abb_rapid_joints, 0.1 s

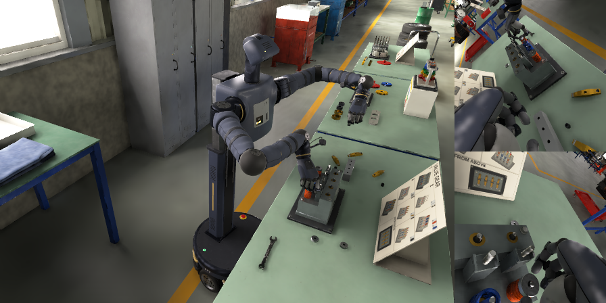R joints 85 33 -95 124 50 -106 119, 468 -123 982, 0 0 -100, 85 -53 0, 20, tips 17 22 107, 17 71 108, 6 43 69, -10 41 60, -22 40 55. L joints 112 85 -104 103 126 -79 -61, 420 370 1088, 0 0 -100, -21 98 0, 11, tips 18 -29 106, 17 -66 108, 7 -44 74, -9 -41 66, -21 -39 59. Torso joints 729. Base. Camera 883 -1178 1823, -54 66 -53, 76 65 3
T_ROB_R: MoveAbsJ [84.5,33.5,-94.5,123.6,50.2,-105.7,119.2], vmax, fine, tool0;
T_ROB_R: g_MoveTo 19.5;
T_ROB_R: Set_thumb [17.0,22.3,106.8];
T_ROB_R: Set_index [17.4,70.9,108.2];
T_ROB_R: Set_middle [6.2,42.7,69.3];
T_ROB_R: Set_ring [-9.9,41.3,60.2];
T_ROB_R: Set_little [-21.5,39.6,54.7];
T_ROB_L: MoveAbsJ [111.8,85.1,-103.9,103.3,125.8,-78.7,-61.0], vmax, fine, tool0;
T_ROB_L: g_MoveTo 11.2;
T_ROB_L: Set_thumb [17.6,-28.7,106.0];
T_ROB_L: Set_index [17.5,-66.0,107.8];
T_ROB_L: Set_middle [6.6,-43.8,74.3];
T_ROB_L: Set_ring [-9.5,-40.6,65.7];
T_ROB_L: Set_little [-21.3,-38.6,59.2];
Set_torso [729.2];
Set_base [0.0,0.0,0.0];

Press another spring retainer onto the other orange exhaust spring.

T_ROB_R: MoveAbsJ [86.6,33.2,-96.1,123.8,51.8,-104.8,120.2], vmax, fine, tool0;
T_ROB_R: g_MoveTo 20.1;
T_ROB_R: Set_thumb [17.0,22.1,107.5];
T_ROB_R: Set_index [16.6,70.8,107.4];
T_ROB_R: Set_middle [6.2,43.5,72.8];
T_ROB_R: Set_ring [-9.9,40.1,64.8];
T_ROB_R: Set_little [-20.5,38.6,57.7];
T_ROB_L: MoveAbsJ [111.6,85.2,-104.0,103.4,125.8,-78.4,-61.2], vmax, fine, tool0;
T_ROB_L: g_MoveTo 11.3;
T_ROB_L: Set_thumb [17.7,-28.5,105.9];
T_ROB_L: Set_index [16.9,-66.3,108.2];
T_ROB_L: Set_middle [6.6,-43.8,74.0];
T_ROB_L: Set_ring [-9.5,-40.3,65.3];
T_ROB_L: Set_little [-21.1,-38.6,59.2];
Set_torso [731.7];
